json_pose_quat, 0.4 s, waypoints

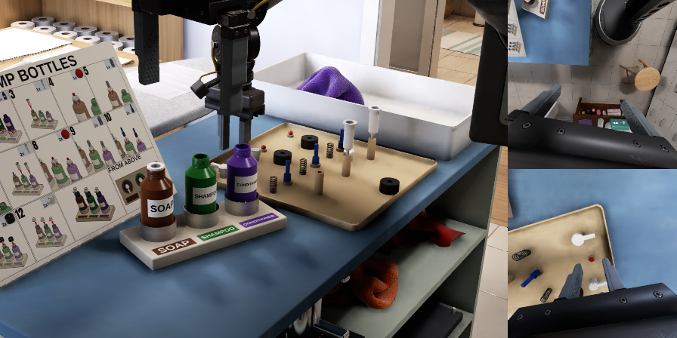R 601 -329 47, 0 0 -100, 96 -29 0, 37. L 389 359 405, 0 0 -100, -91 42 0, 110. Base. Camera 80 1046 650, 30 -86 -40, -94 -34 3
{"right": {"position": [0.601, -0.329, 0.047], "rotation": [0.001, -0.803, -0.596, -0.001], "gripper": 0.037}, "left": {"position": [0.389, 0.359, 0.405], "rotation": [0.002, -0.538, 0.843, -0.001], "gripper": 0.110}, "base": [0.000, 0.000, 0.000]}

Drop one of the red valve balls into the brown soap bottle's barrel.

{"right": {"position": [0.601, -0.329, 0.024], "gripper": 0.025}}
